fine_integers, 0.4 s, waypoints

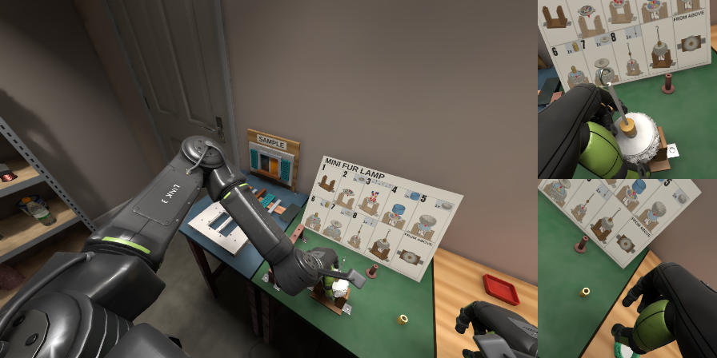R 360 -250 166, -1 1 -100, 100 7 -1, 14, tips 15 26 124, 15 67 126, 6 44 74, -10 40 66, -21 39 59. L 393 -7 105, 4 -40 -91, -100 -9 -1, 50, tips 15 -2 124, 15 -91 126, 6 -43 74, -10 -40 66, -21 -39 60. Base. Camera 99 38 631, 71 37 -61, 46 -89 0
36008,-25026,16636,-21415,-22855,14,1442,1469,2583,12423,1532,6669,12561,612,4382,7444,-998,4026,6583,-2134,3905,5946,39342,-720,10516,20858,-19146,4490,5002,1477,-222,12408,1508,-9133,12577,572,-4314,7391,-980,-4020,6598,-2141,-3931,5991,0,0,0

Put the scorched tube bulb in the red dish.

36011,-25022,16634,-21423,-22863,26,1450,1469,2594,12424,1437,6750,12570,605,4373,7443,-1005,4029,6594,-2068,3910,5977,39389,-722,10514,20770,-19230,4449,3862,1487,-1115,12411,1515,-8265,12508,570,-4315,7402,-983,-4045,6586,-2120,-3934,5999,0,1,0
